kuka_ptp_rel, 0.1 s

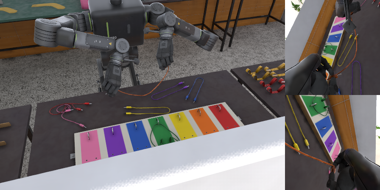R joints 117 22 -112 120 60 -101 84, 464 -137 99, 2 -55 -84, 100 2 1, 1, tips 18 35 106, 19 57 108, 6 44 67, -10 41 59, -22 41 54. L joints 72 46 -45 138 58 -102 32, 414 159 152, 15 22 -96, -82 58 0, 1, tips 18 -34 107, 19 -55 108, 7 -45 63, -10 -43 55, -22 -42 50. Torso joints 193. Base. Camera 1253 -177 748, -74 19 -65, 26 96 -1

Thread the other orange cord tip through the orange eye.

R: PTP_REL {A1 1.33, A2 0.37, A3 0.37, A4 -0.05, A5 1.26, A6 0.12, A7 -0.89}
R: GRIP(0.0)
L: PTP_REL {A1 -0.31, A2 0.10, A3 -0.13, A4 -0.03, A5 -0.25, A6 0.25, A7 -0.09}
L: GRIP(0.6)
SET_torso({t1 1.2})
